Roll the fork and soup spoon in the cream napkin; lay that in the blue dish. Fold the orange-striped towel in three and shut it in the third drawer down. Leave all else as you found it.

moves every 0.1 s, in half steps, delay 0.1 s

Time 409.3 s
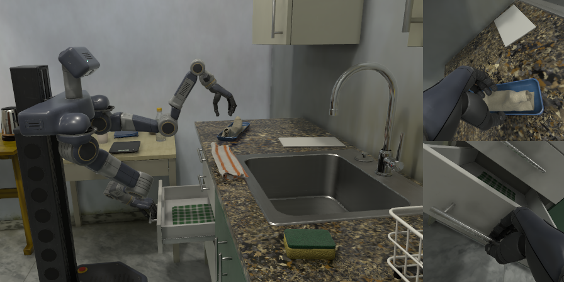C516 R424706640524596517596474512006t515536624i517558625m505556625r488558621l473560609e428635569 L515579639500600500401500488042t515482625i521425625m504425626r488425621l472422609e449592644

Rt500488500i501516499m500513499r500515500l499512500
Ri503512499m500514499r500514500l500510499
Ri502504500m500513499r500509500
R498494498i502499501m499509500r500501500l500502500
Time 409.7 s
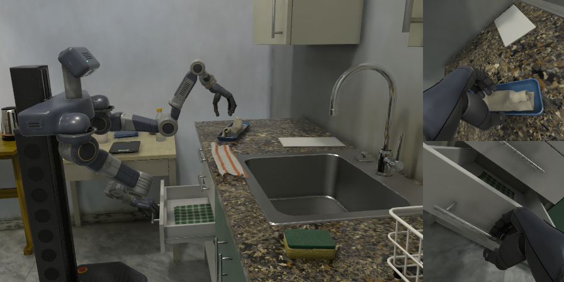C516 R424705639524595517596473512033t515524624i519573624m504572624r488573621l472572609e428635569 L515579639500600500401500488042t515482625i521425625m504425626r488425621l472422609e449592644

R492476496m500499501r500497500
R488456491i501498501
R487446489m500494501
R489442487e520484499
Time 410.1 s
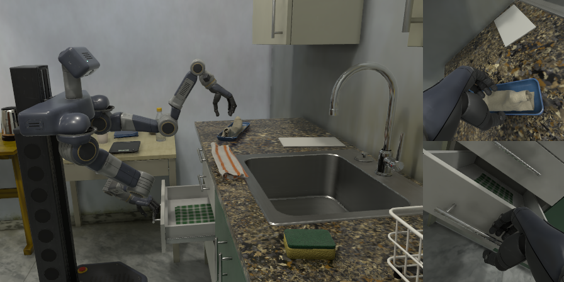C516 R423699638524595517596474512034t515523624i521571626m504573625r488572621l472574609e431634568 L515579639500600500401500488042t515482625i521425625m504425626r488425621l472422609e449592644

R495436484e526478496
R503428478e533478490
R513422475e537476482
R518424473e535476482
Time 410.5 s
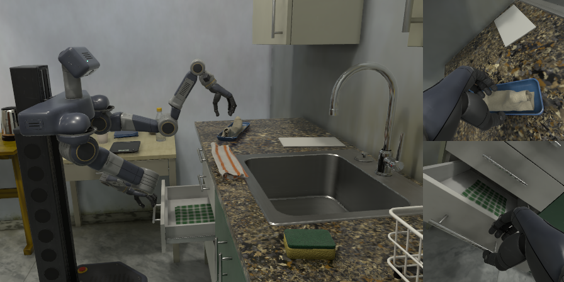C516 R423684635524595517596474512032t515523624i521571626m504571625r488571621l472574609e438629566 L515579639500600500401500488042t515482625i521425625m504425626r488425621l472422609e449592644

R511452483
R502484494
hold
hold
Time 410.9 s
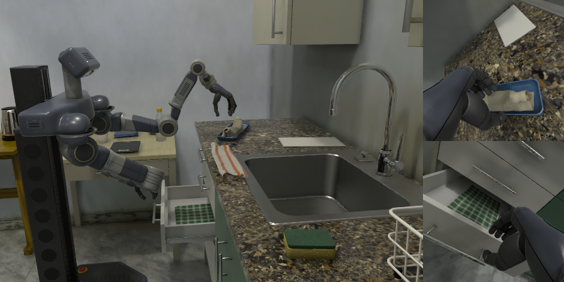C516 R425676632524595517596474512032t515523624i521571626m504571625r488571621l472574609e440627565 L515579639500600500401500488042t515482625i521425625m504425626r488425621l472422609e449592644

hold
hold
Re495514490
Re483536477
